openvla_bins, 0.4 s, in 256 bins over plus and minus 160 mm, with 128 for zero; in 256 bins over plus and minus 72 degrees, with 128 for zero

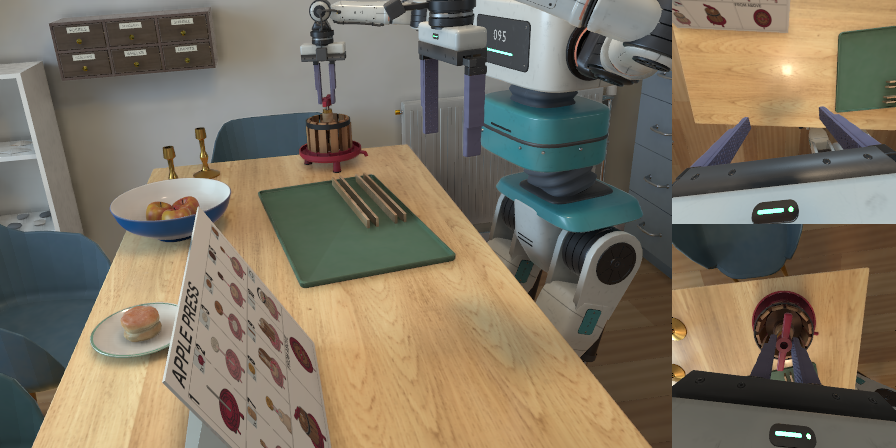R -28 -377 1965, 6 92 40, 99 -1 -14, 27. L 176 -136 1000, 6 92 40, -30 -36 88, 128. Base. Camera 640, -6 -92 -40

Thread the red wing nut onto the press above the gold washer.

128 128 128 132 192 156 1 128 128 128 128 128 128 255 128 128 128
